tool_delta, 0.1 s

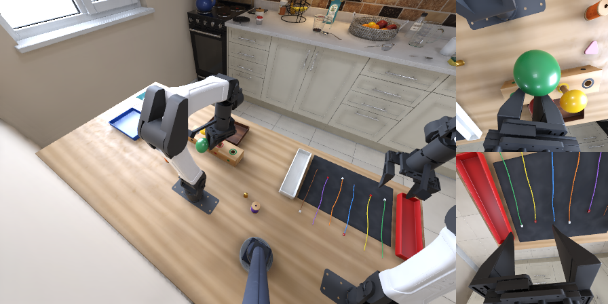R 550 514 234, 2 100 -2, -86 3 51, 75. L -73 516 423, -13 99 -8, -54 0 84, 16. Camera 638, 0 79 61, 100 0 0

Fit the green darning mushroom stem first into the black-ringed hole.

L512514504512496463495
